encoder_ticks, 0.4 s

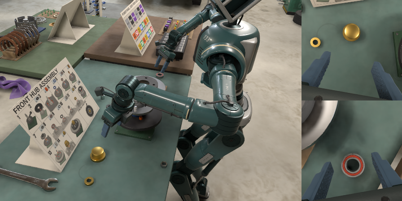R joints 92 81 -118 132 -115 47 17, 364 -260 60, 31 27 -91, 65 -76 0, 65. L joints 81 97 -76 106 -84 75 -12, 394 487 196, 31 -12 -94, -35 -94 0, 69. Torso joints 405. Base. Camera 126 1195 845, 15 -81 -57, -97 -23 6
3095,2967,708,3547,741,2585,2241,65,2966,3155,1183,3255,1098,2904,1913,69,405,0,0,2048

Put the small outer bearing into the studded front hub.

3050,2939,662,3516,660,2516,2285,65,2965,3155,1181,3255,1097,2901,1912,69,407,0,0,2048
